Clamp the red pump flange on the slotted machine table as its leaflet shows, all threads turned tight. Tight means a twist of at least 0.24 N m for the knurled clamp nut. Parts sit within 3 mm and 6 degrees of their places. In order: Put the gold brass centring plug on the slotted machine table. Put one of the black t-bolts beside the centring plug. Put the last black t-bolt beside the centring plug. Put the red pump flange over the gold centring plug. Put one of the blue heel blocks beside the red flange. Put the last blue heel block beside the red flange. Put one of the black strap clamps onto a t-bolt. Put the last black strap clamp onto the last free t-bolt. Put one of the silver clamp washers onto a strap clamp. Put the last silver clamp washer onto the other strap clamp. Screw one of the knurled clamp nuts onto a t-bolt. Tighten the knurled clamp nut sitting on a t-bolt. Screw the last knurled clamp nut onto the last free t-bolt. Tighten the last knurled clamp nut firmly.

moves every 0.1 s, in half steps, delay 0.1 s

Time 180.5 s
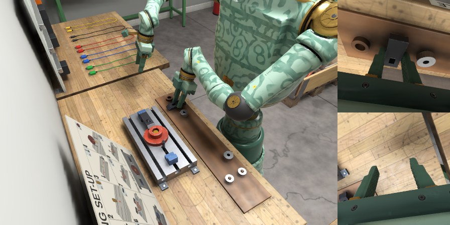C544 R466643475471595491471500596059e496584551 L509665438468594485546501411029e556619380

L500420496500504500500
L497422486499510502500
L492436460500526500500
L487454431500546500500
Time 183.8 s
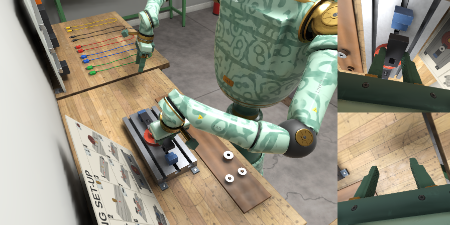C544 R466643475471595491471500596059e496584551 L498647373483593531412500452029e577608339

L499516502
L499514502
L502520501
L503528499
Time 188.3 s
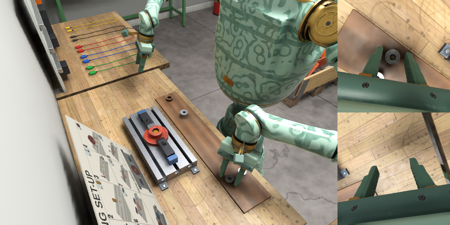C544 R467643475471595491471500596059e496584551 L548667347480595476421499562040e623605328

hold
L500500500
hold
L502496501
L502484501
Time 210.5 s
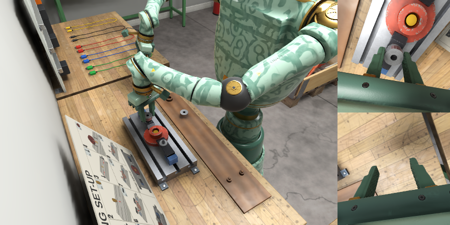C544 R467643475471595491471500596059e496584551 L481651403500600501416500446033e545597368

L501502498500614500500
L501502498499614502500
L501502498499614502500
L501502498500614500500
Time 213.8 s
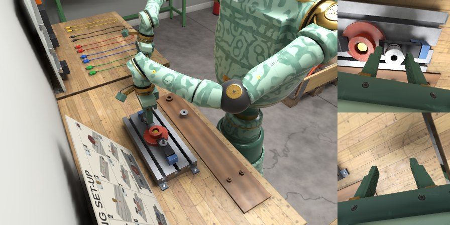C544 R466643475471595491471500596059e496584551 L481651403500600501447499585043e546600369

L502500501500392500500
L503500499498392499500
L500498500500392500500
L500498500500392500500
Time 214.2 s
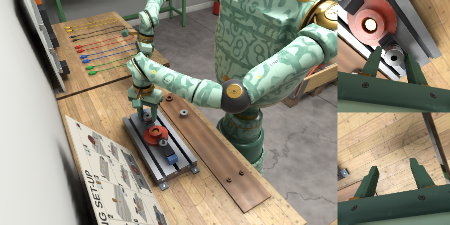C544 R466643475471595491471500596059e496584551 L481651403500600500403500522043e546599369

L500498500500392500500
L503500499500392500500
L502500501500390500500
L500498500500390500500
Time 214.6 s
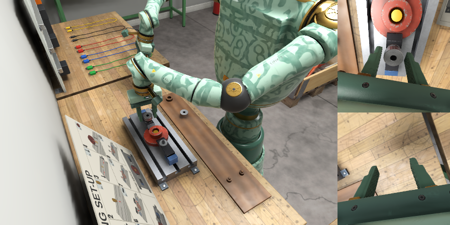C544 R466643475471595491471500596059e496584551 L481651403500600500410500456043e545598368

L500498500500392500500
L501498498500392500500
L503500499500392500500
L501500498500392500500
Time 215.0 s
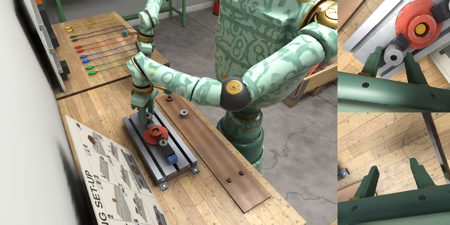C544 R466643475471595491471500596059e496584551 L481651403500600500467500406043e545597367

L500498500500390500500
L500498500500390500500
L502500501500392500500
L502500501502392501500
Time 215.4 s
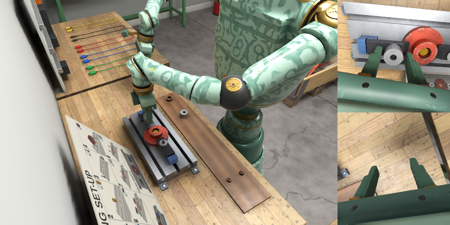C544 R466643475471595491471500596059e496584551 L481651403500600500552500415043e544594367

L502498501502392501500
L500498500500394500500
L500498500500410500500
L502500501500432500500
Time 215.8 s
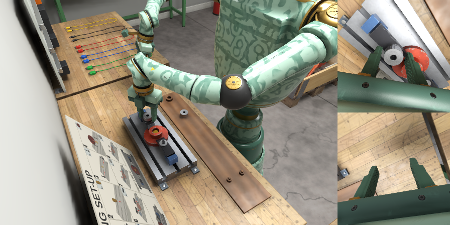C544 R467643475471595491471500596059e496584551 L481651403500600500596500474043e544593366

L502498501500464500500
hold
L500498500500498500500
L500500500500500500460
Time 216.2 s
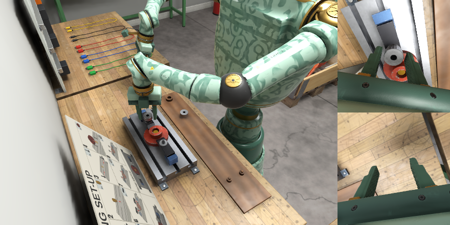C544 R467643475471595491471500596059e496584551 L481651403500600500600500496043e544592366

L500500500500500500460
L502500501500500500462
hold
L502500501500504500500
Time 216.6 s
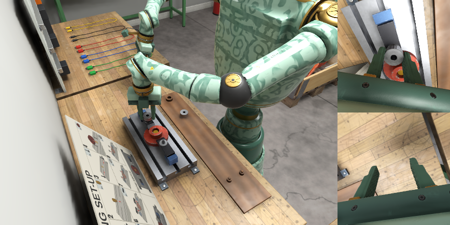C544 R466643475471595491471500596059e496584551 L481651403500600500600500497032e544592366

L500500500500524500500
L502500501500550500500
L502500501500576500500
L501500498500596500500
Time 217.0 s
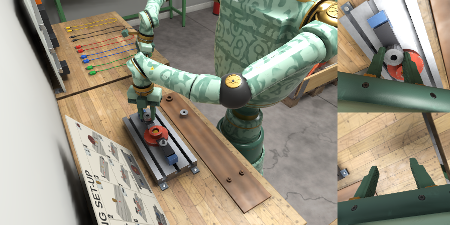C544 R466643475471595491471500596059e496584551 L481651403500600500596500473032e544592366

L501500498501606498500
L503500499501608498500
L502500501500608500500
L502500501500608500500
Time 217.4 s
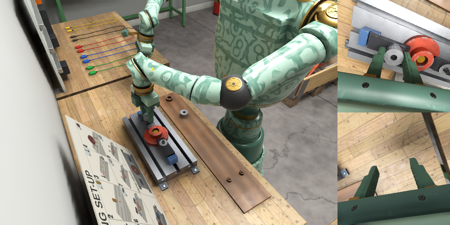C544 R466643475471595491471501596059e496584551 L481651403499600501544501410032e545595366

L503500499498608499500
L503500499498608499500
L503498499498608499500
L501498498500606500500
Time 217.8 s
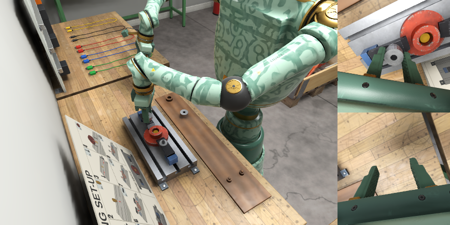C544 R466643475471595491471501596059e496584551 L481651403499600500478500403032e545596367

L501498498500606500500
L501498498498608499500
L501500498498608499500
L501498498498608499500
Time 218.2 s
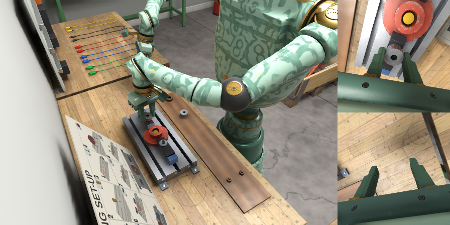C544 R466643475471595491471500596059e496584551 L481651403500600501416500446032e545597368

L501498498499608502500
L501498498499608502500
L501498498499608502500
L501498498497608501500
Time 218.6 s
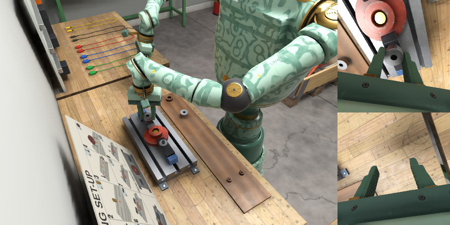C544 R467643475471595491471500596059e496584551 L481651403500600501402500520032e546599368

L501498498497608501500
L501498498500608500500
L501498498500608500500
L500500500499608502500
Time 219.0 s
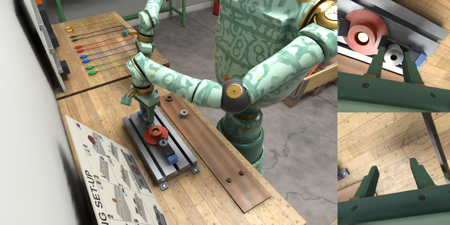C544 R466643475471595491471501596059e496584551 L481651403500600501444499583032e546600369

L500500500499608502500
L500498500500608500500
L500498500500608500500
L500500500499604502500
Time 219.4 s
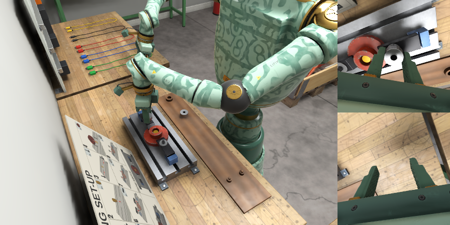C544 R466643475471595491471500596059e496584551 L481651403500600501517499598032e546601370

L502498501499588502500
L500498500500566500500
L500498500500538500500
hold
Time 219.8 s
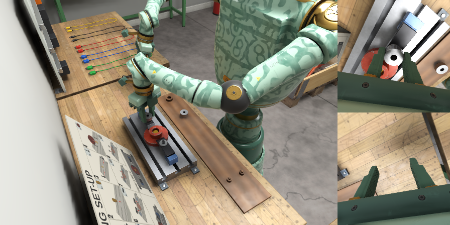C544 R466643475471595491471500596059e496584551 L481651403500600500568500574032e546601370

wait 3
L500498500500500500500
hold
hold
L500498500500500500511
hold
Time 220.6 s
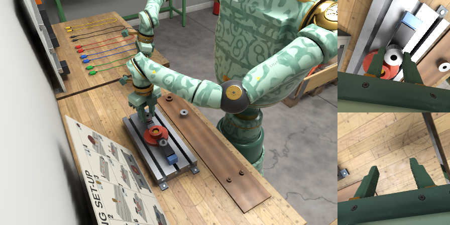C544 R466643475471595491471500596059e496584551 L481651403500600500570500572032e546601370

hold
hold
L503498499500488500500
L503498499500464500500
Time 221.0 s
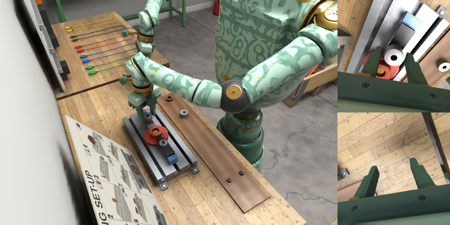C544 R466643475471595491471500596059e496584551 L481651403500600500570500572043e546601371

L500500500500434500500
L500500500500406500500
L502500501500392500500
L502498501500386500500e501502498
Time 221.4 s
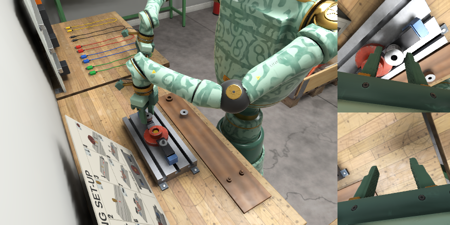C544 R466643475471595491471500596059e496584551 L481651403500600500533500594043e546601370

L500498500500386500500
L500500500500386500500
L500500500500386500500
L502498501500386500500
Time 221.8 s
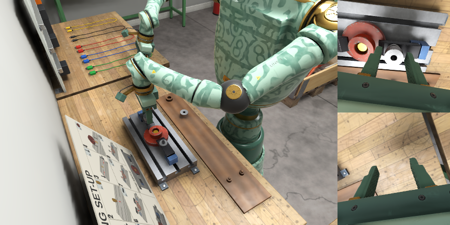C544 R466643475471595491471500596059e496584551 L481651403500600501454499589043e546600370

L502498501498386499500
L500498500498386499500
L500498500500386500500
L502500501500386500500
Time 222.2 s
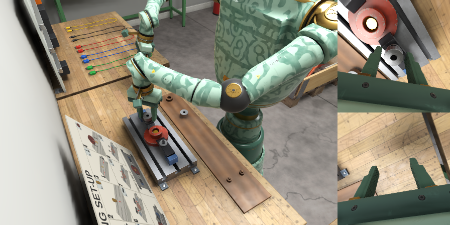C544 R466643475471595491471500596059e496584551 L481651403500600500404500527043e545599369

L503500499500386500500
L500500500500386500500
L500498500500386500500
L500498500500386500500
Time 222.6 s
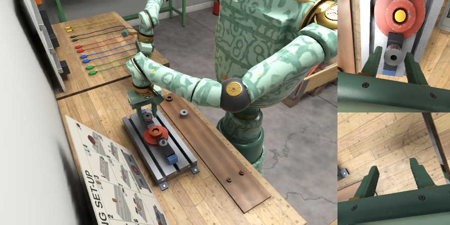C544 R467643475471595491471500596059e496584551 L481651403500600500414500448043e545598368

L501498498500386500500
L503500499500386500500
L503500499500384500500
L500498500500386500500e499498502
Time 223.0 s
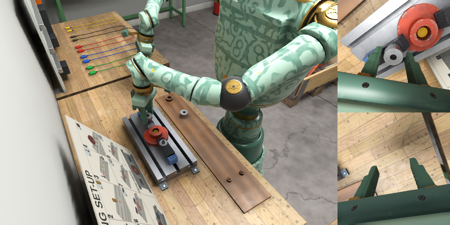C544 R466643475471595491471500596059e496584551 L481651403500600500479500402043e545596367

L500500500500386500500
L502500501500386500500
L500498500500386500500
L500498500500386500500
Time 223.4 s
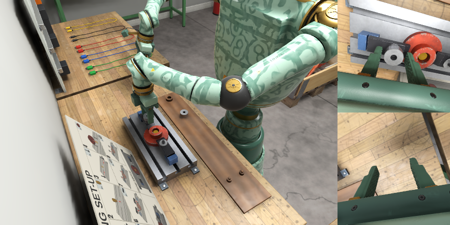C544 R466643475471595491471500596059e496584551 L481651403500600500557500418043e545595367

L502500501500396500500
L502500501500416500500
L500498500500446500500
L500498500500474500500
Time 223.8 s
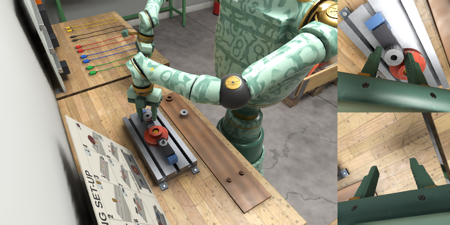C544 R466643475471595491471500596059e496584551 L481651403500600500597500477043e544593366

hold
hold
L503500499500502500460
L501500498500502500460
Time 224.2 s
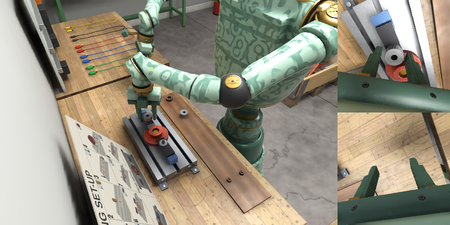C544 R466643475471595491471500596059e496584551 L481651403500600500599500489043e544593366

L501500498500500500467
hold
L500500500500514500500
L502500501500538500500
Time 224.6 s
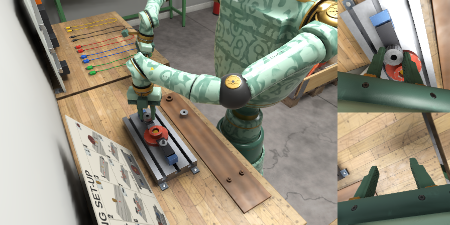C544 R467643475471595491471500596059e496584551 L481651403500600500599500485032e544593366

L502500501500566500500
L500500500500592500500
L500500500500608500500
L500500500500614500500
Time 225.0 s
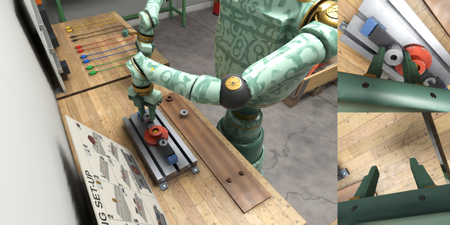C544 R467643475471595491471500596059e496584551 L481651403500600500573500432032e544595367

L500500500500614500500
L500500500500614500500
L500500500500614500500
L500500500500616500500
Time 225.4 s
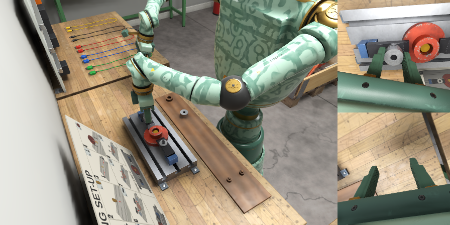C544 R467643475471595491471500596059e496584551 L481651403500600500500500400032e545596368

L500500500500614500500
L500500500500614500500
L500500500500614500500
L500500500500614500500
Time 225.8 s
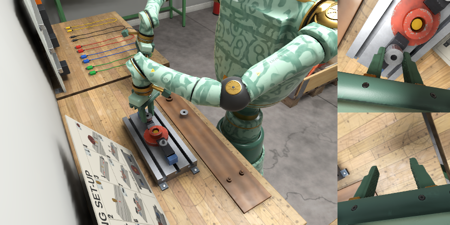C544 R467643475471595491471500596059e496584551 L481651403500600500434501425032e545597368

L501500498502614501500
L501500498502614501500
L500500500499614502500
L500500500499616502500
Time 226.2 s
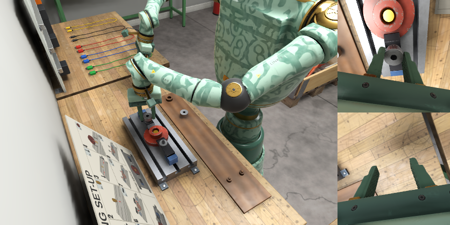C544 R467643475471595491471500596059e496584551 L481651403500600501400500496032e545599369

L500500500499616502500
L500500500500614500500
L500500500500614500500
L500500500500614500500
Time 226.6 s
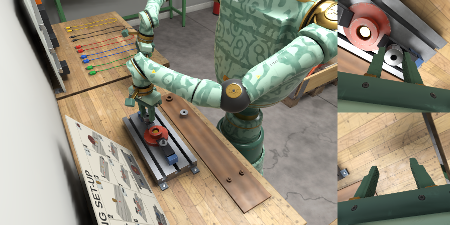C544 R467643475471595491471500596059e496584551 L481651403500600500429500571032e546600370

L500500500500614500500
L500500500502614501500
L501500498502614501500
L500500500502614501500
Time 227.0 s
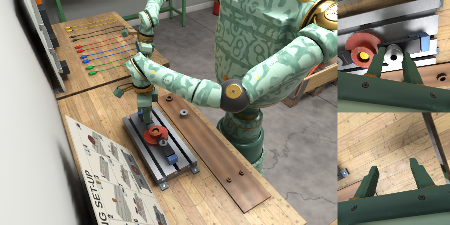C544 R467643475471595491471500596059e496584551 L481651403500600500503500600032e546601370

L500500500499604502500
L500500500499584502500
L500500500500556500500
L500500500500526500500
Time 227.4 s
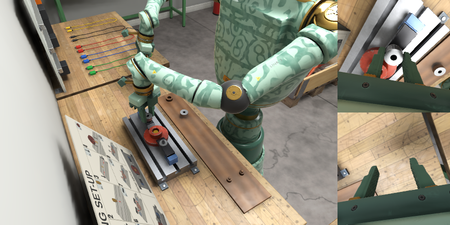C544 R467643475471595491471500596059e496584551 L481651403500600500568500574032e546601371

hold
hold
L500500500500500500511
hold
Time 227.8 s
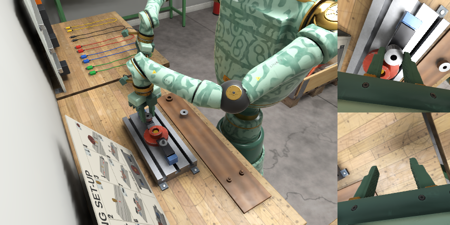C544 R467643475471595491471500596059e496584551 L481651403500600500570500572033e546602371

L500498500
hold
L503498499500496500500
L503500499500476500500
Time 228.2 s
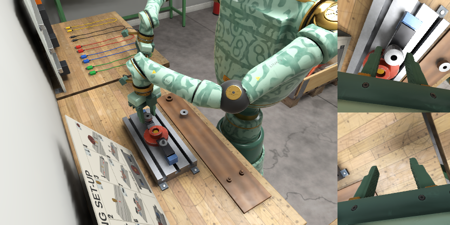C544 R466643475471595491471500596059e496584551 L481651403500600500570500572043e546601371

L500500500500450500500
L500498500500422500500
L500498500500404500500
L500500500500394500500
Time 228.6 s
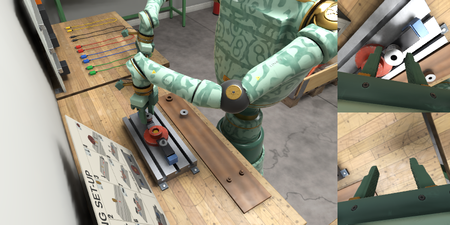C544 R466643475471595491471500596059e496584551 L481651403500600500535500594043e546601371

L502500501500392500500
L502500501500392500500
L503498499499392502500
L500498500500392500500
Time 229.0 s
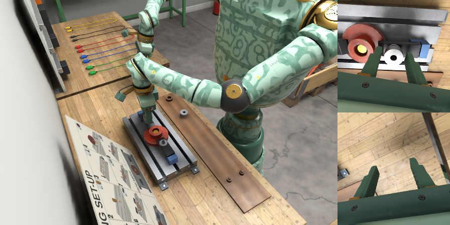C544 R466643475471595491471500596059e496584551 L481651403500600501460500591043e546600370

L500498500500392500500
L500500500500392500500
L502500501500390500500
L502498501500390500500
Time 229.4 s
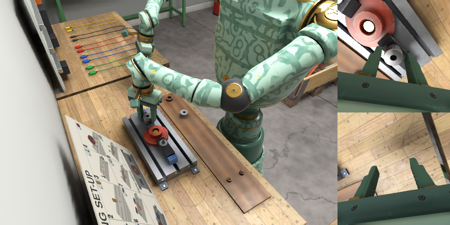C544 R466643475471595491471500596059e496584551 L481651403500600500404500527043e546599369

L500498500500392500500
L500500500500392500500
L501500498500392500500e499500502
L503498499500392500500
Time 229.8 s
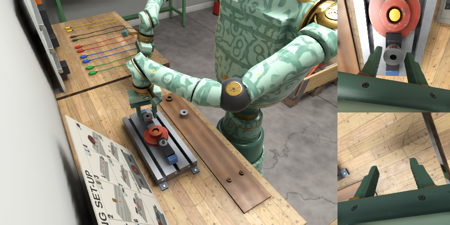C544 R466643475471595491471500596059e496584551 L481651403500600500408500461043e545598368

L502498501500392500500
L500500500500390500500
L500500500500390500500
L500498500500392500500
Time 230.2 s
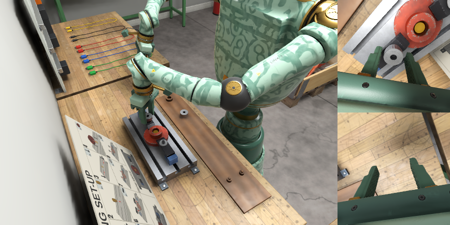C544 R466643475471595491471500596059e496584551 L481651403500600500463500407043e545598368

L502498501500392500500
L503500499500392500500
L501500498502392501500
L500498500502390501500
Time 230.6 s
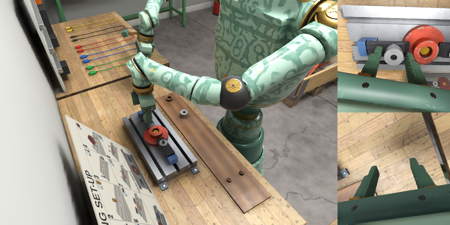C544 R466643475471595491471500596059e496584551 L481651403500600500538500408043e545596368

L500498500500390500500
L502498501500392500500
L502500501500396500500
L500500500500412500500
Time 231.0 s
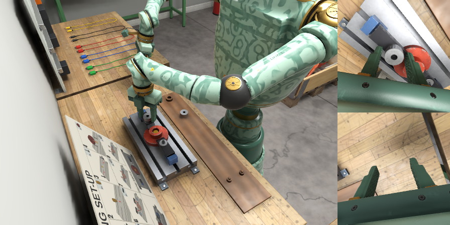C544 R466643475471595491471500596059e496584551 L481651403500600500592500461043e544594367

L500498500500432500500
L502498501500462500500
L502500501500486500500
L500500500
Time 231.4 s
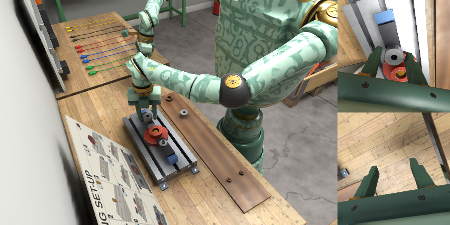C544 R466643475471595491471500596059e496584551 L481651403500600500600500501043e544593366

L500500500500500500460
L500498500500500500460
L503498499500500500460
L501498498500500500490
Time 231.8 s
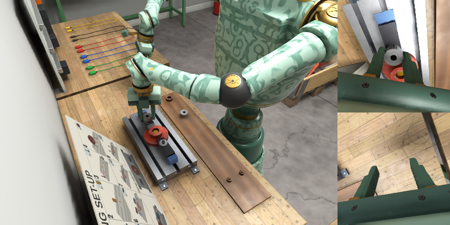C544 R466643475471595491471500596059e496584551 L481651403500600500600500502033e544593367

L500498500500504500490
L500498500500524500490
L502498501500550500500
L502498501500578500500
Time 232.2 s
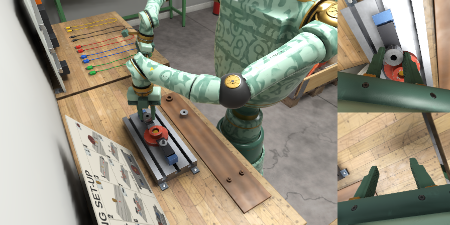C544 R466643475471595491471500596059e496584551 L481651403500600500599500484033e544593367

L502498501500596500500
L501498498500606500500
L501498498500608500500
L501498498500610500500
